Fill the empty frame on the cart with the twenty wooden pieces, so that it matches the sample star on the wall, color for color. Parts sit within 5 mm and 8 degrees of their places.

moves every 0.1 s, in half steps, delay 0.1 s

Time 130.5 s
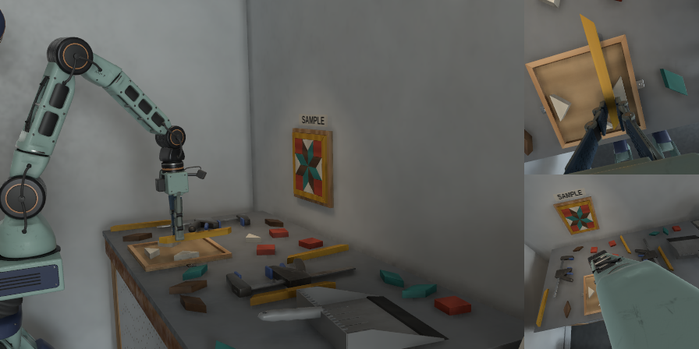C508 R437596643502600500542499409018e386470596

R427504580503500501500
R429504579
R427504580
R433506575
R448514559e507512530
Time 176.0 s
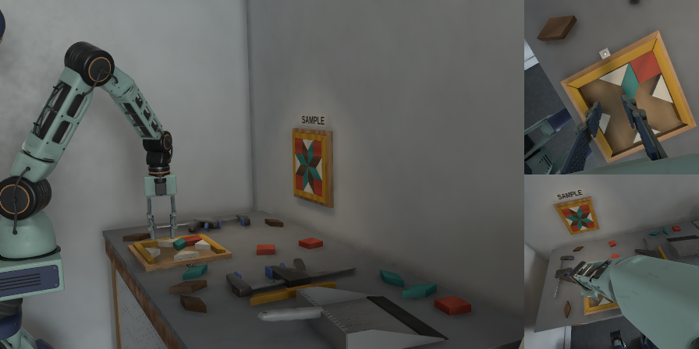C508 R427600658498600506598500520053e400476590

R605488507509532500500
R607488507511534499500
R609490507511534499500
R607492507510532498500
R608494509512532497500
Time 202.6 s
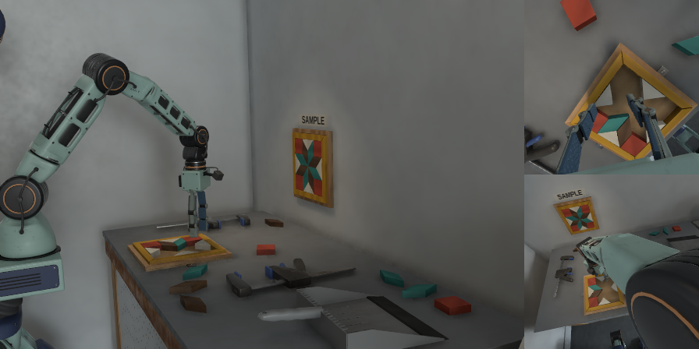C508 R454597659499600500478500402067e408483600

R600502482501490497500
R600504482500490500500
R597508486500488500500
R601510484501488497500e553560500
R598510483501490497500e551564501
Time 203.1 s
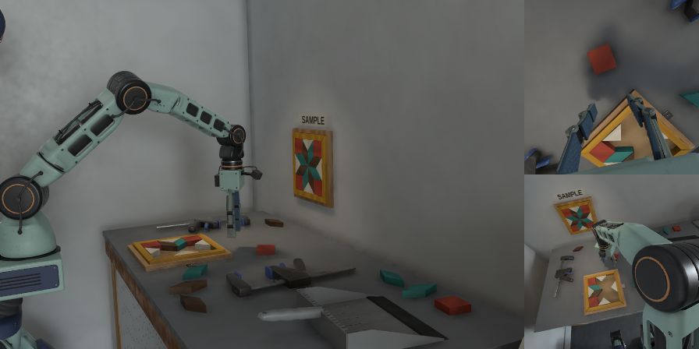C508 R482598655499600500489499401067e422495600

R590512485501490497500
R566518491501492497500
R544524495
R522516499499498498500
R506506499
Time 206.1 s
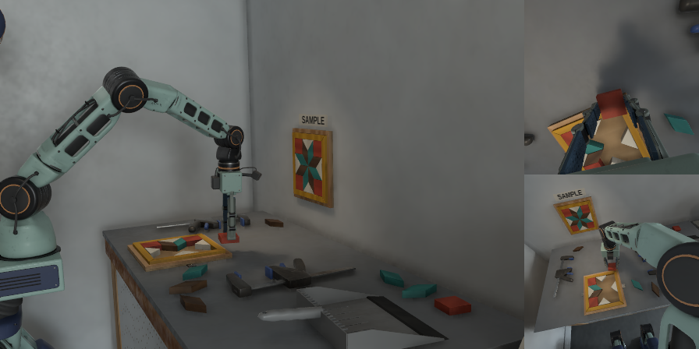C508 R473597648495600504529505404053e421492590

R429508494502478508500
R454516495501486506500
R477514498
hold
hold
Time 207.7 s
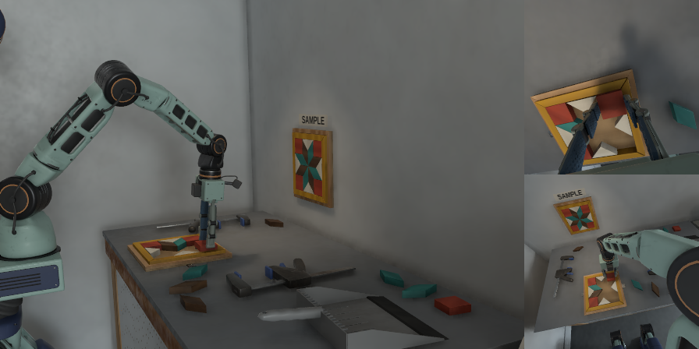C508 R459603647491600502542506410053e417488588

R496514502493500485500
R496508502496500491500
hold
hold
R500500500
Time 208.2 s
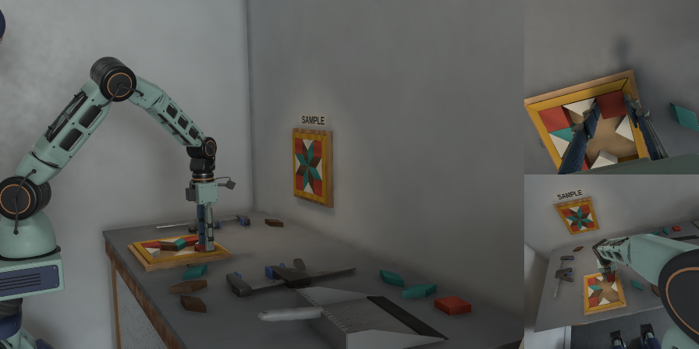C508 R458605647500600499542499409053e413485591

R500500500500500500510
R500500500500500500507
hold
hold
hold
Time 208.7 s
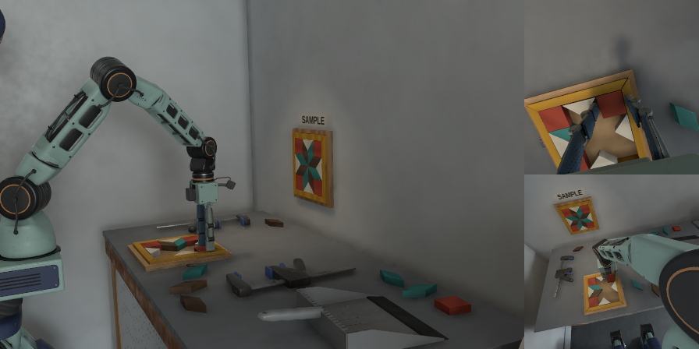C508 R458605647499600499542500409061e413485591

hold
R500492500
R502482504
R514476526502498495500
R532476554506494489540
R543482577508492485540e514516526
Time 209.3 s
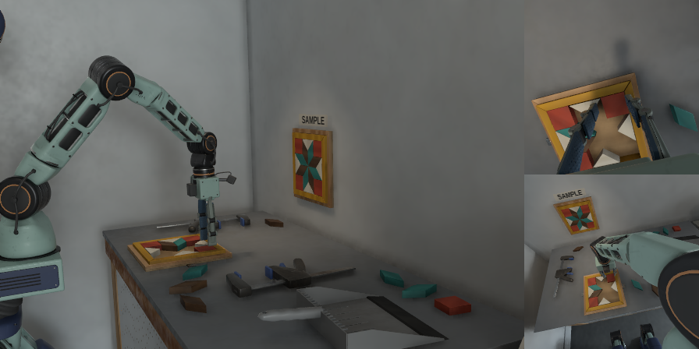C508 R460601651502600501544499410061e413485592

R549488587509492482540
R551492591509492482540
R550492589511492482533
R550492589511492482500
R551492591513490481500
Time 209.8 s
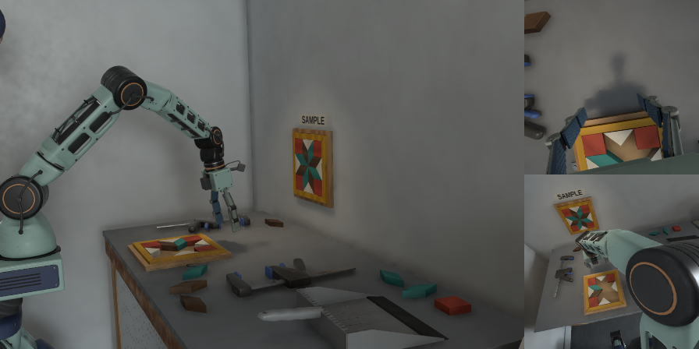C508 R475598678519598511551500414113e418492604

R552496593513490481500
R553498590513492481500e518540543
R553504590513492481500
R553506590514490482500
R551508591514490482500
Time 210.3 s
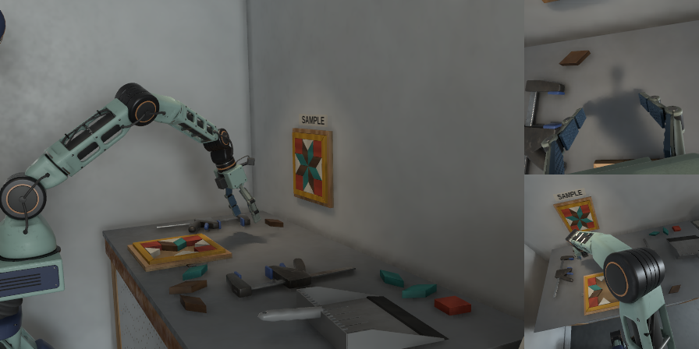C508 R488598700531592522558500419113e421501614

R553510590513492481500
R552510593516492482500
R553510590516492482500
R553510586516492482500
R549512581515492484500
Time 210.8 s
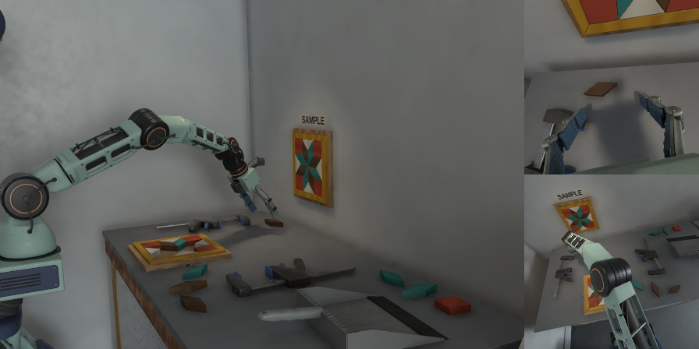C508 R502601725542583536565500424113e425519628

R538520562512494488500
R527526543508496489500
R515514522
R505504506
hold
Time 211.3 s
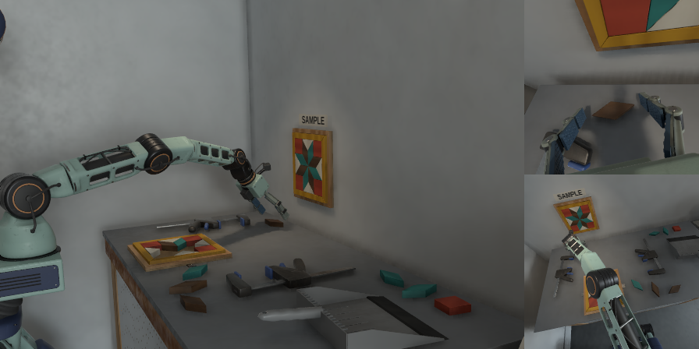C508 R509605738547577543568500427114e424537638

hold
hold
R501510502500498500500
R500520504500494500500
R500522504
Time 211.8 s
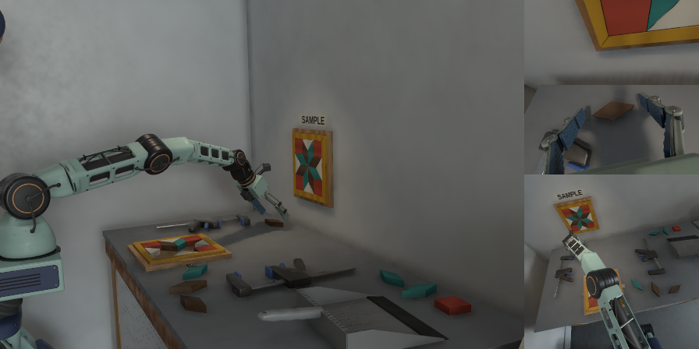C508 R509607738546577545570500428113e425538638

R501516502
R499510503
R500506500500500500477
R500504500
hold
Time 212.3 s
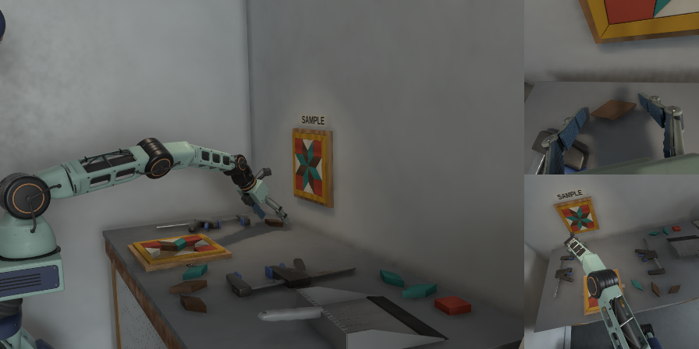C508 R509609739546577545570500429110e425540639

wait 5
R500502500
R500504500
hold
hold
R500494500
R496482497500498500500
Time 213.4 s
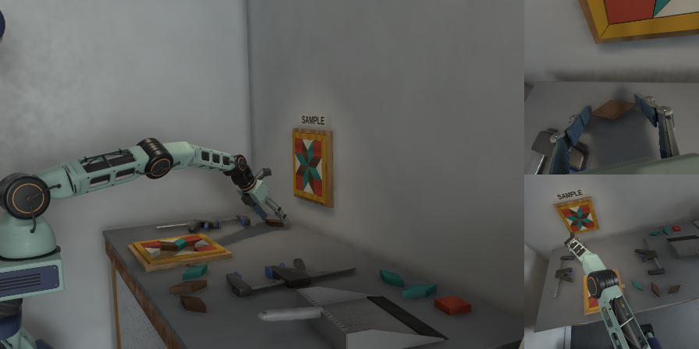C508 R509610739546577545570500429099e425540639

R483458482500486500500
R466444461501474502500e532412417
R447450439501462502500e544414380
R432468426502450504500e545434364
R426482417502444504500e545468355
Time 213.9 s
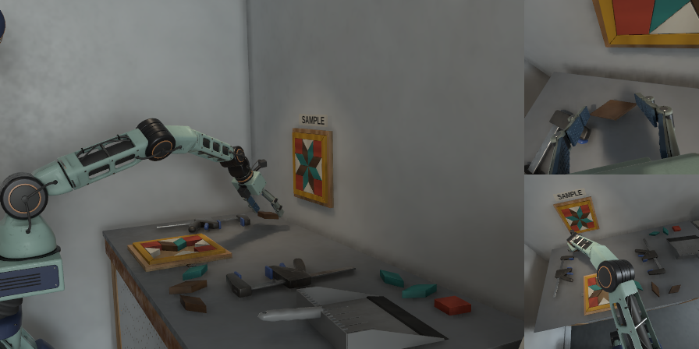C508 R502601730538577552581500441099e430524623

R425490414502444504500e545502355
R425494416502444504500
R425494414502444504500
R426494413500444504500
R425496414500444504500
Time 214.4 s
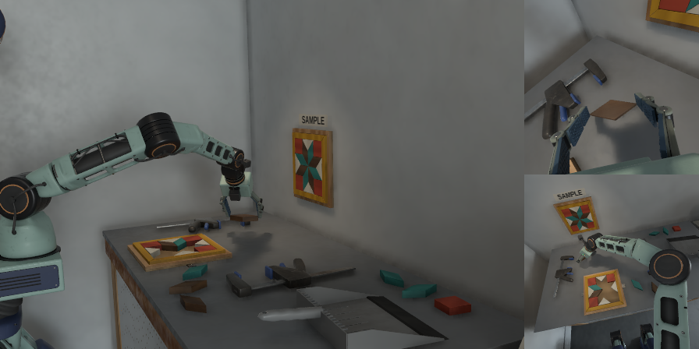C508 R482598707506577564599502489099e440522586

R425500414500442504500
R425500414500442504500
R425502414498444505500e502538448
R424504412497446504500e501534455
R427504415497446504500
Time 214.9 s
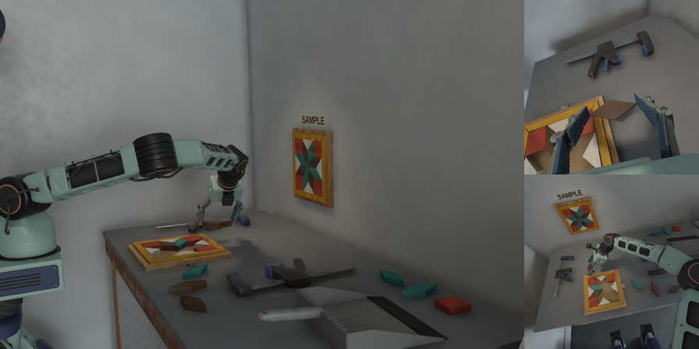C508 R460598684471577557591505540099e442532566

R432506419497448504500
R447514439499460503500
R462520456499472503500
R483516477498484501500
R495506494498494501500
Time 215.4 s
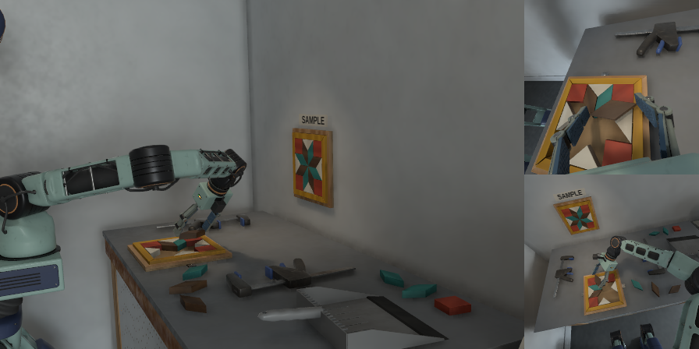C508 R444601664449576540568507573099e441537558

hold
R500500500
hold
hold
R497502504498498501500
R494504505
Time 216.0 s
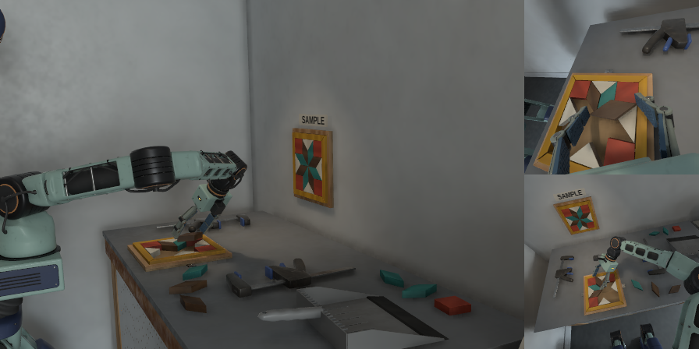C508 R444602664448576538567508574099e441537559

R495506504498498501500
R498506501
R500508500
R500508500
R504506503
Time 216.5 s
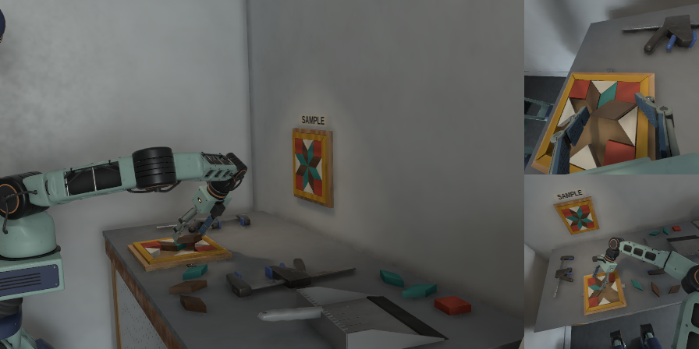C508 R443603665447576537566509575099e442537560

R506506504
R505508502501500497500
R502510499504500494500
R499510498507500492500
R497508499509500491500
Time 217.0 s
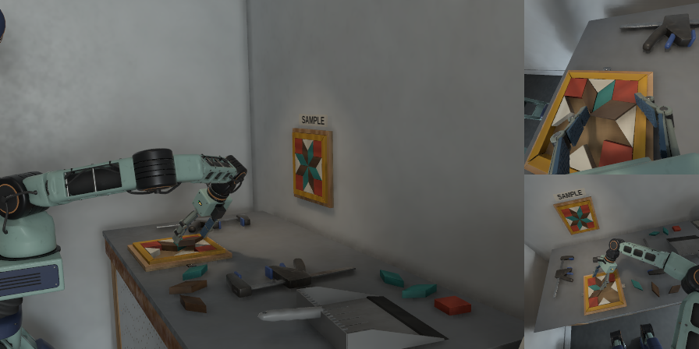C508 R444606665449577538566506575099e442538560

hold
hold
hold
hold
R500500500500500500510
R500500500500500500507
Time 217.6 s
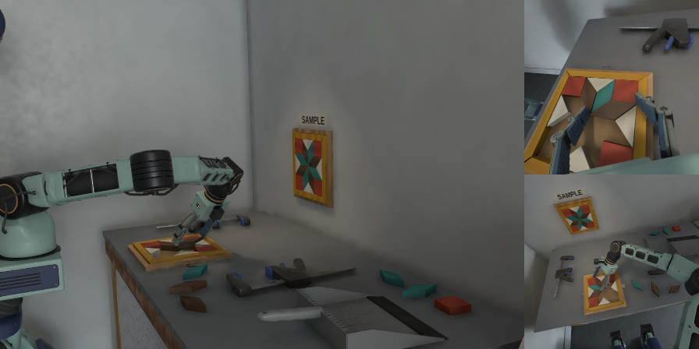C508 R443606665451577541566501575099e441539557

hold
hold
hold
hold
R500482500e498500496
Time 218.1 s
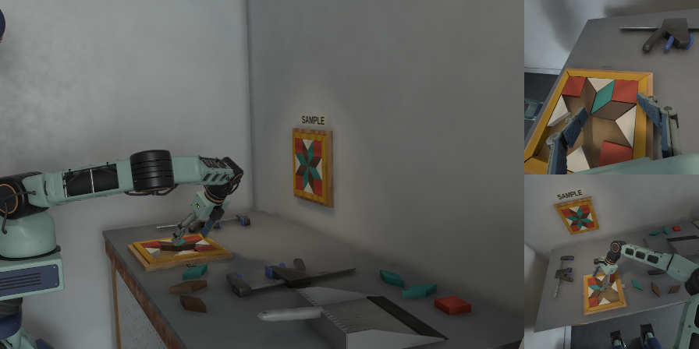C508 R443606665451577541566501575106e441539557

R500464500
R499454498
R499456498
R500474500
R500492500
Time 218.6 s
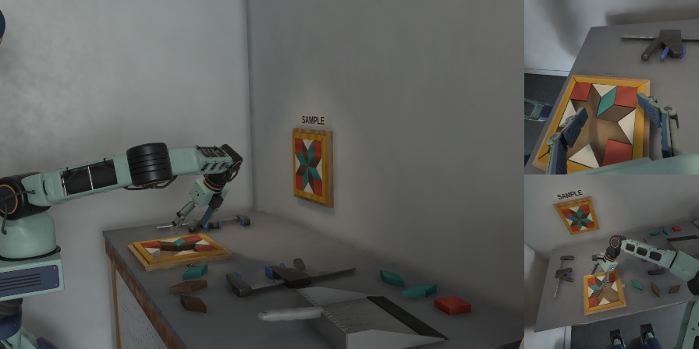C508 R443597665452577541566501575106e440535557

hold
hold
hold
B500499500
B500496500
B500492500
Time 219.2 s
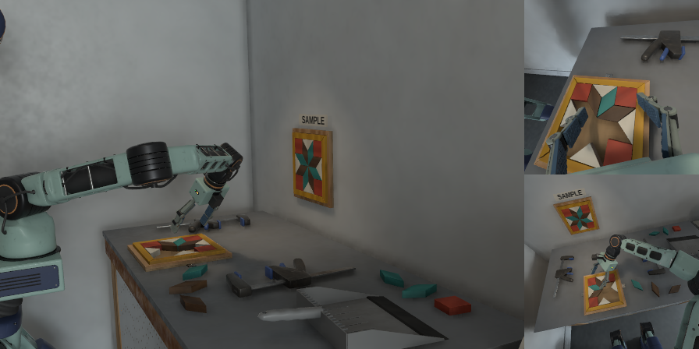C508 R444596665452577541566502575106e440534557

B499489500
B499486500
R500500500 B500483500
B500480500
B500478500
